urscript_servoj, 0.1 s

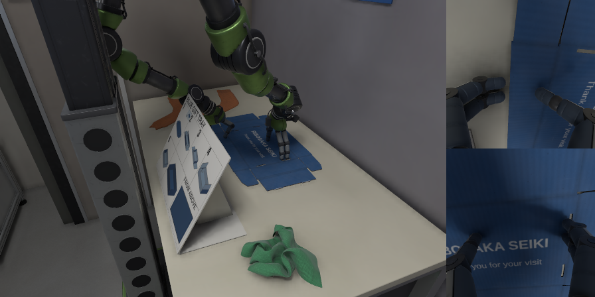R joints -32 23 34 50 -46 89, 466 87 16, 1 0 -100, 0 -100 0, 126, tips 0 -71 145, 12 71 146, -12 72 145. L joints 7 -31 86 37 -10 138, 277 233 6, 13 0 -99, 99 -1 13, 40, tips 0 29 129, 12 -29 131, -12 -29 131. Torso joints 843. Base. Camera -4 -782 625, 24 81 -53, 95 -30 -4
servoj([-0.5520, 0.4083, 0.5927, 0.8672, -0.7949, 1.5556]) # right
rq_move(1) # right
set_thumb([0.000, -0.071, 0.145]) # right
set_index([0.012, 0.071, 0.146]) # right
set_middle([-0.012, 0.072, 0.145]) # right
servoj([0.1308, -0.5427, 1.5055, 0.6513, -0.1693, 2.4067]) # left
rq_move(174) # left
set_thumb([0.000, 0.029, 0.129]) # left
set_index([0.012, -0.029, 0.131]) # left
set_middle([-0.012, -0.029, 0.131]) # left
set_torso([0.843])
set_base([0.000, 0.000, 0.0000])

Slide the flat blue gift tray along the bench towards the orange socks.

servoj([-0.5483, 0.4140, 0.5602, 0.8926, -0.7835, 1.5228]) # right
rq_move(5) # right
set_index([0.012, 0.070, 0.147]) # right
set_middle([-0.012, 0.069, 0.147]) # right
servoj([0.1303, -0.5386, 1.4975, 0.6626, -0.1667, 2.3955]) # left
set_thumb([0.000, 0.028, 0.129]) # left
